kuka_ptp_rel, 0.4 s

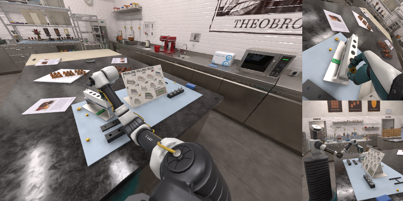R joints 52 23 85 17 -98 6, 608 -403 169, 1 1 -100, 98 -19 1, 15, tips 16 32 123, 24 57 125, 7 67 126, -10 40 61, -21 39 55. Torso joints 346. Base. Head -58 34. Camera 59 -79 563, 41 -70 -58, -85 -53 3

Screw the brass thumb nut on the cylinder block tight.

PTP_REL {A1 5.02, A2 -10.75, A3 -11.89, A4 -34.32, A5 -4.34, A6 32.20}
GRIP(0.0)
SET_thumb({thumb_x 0.2, thumb_y 2.0, thumb_z -0.3})
SET_index({index_x 0.1, index_y -0.9, index_z -0.6})
SET_middle({middle_x -0.1, middle_y -1.2, middle_z -0.9})
SET_ring({ring_x 0.2, ring_y 0.8, ring_z -3.1})
SET_little({little_x -0.9, little_y 0.6, little_z -2.5})
SET_base({forward 0.3, left -0.2, turn_left -0.03})
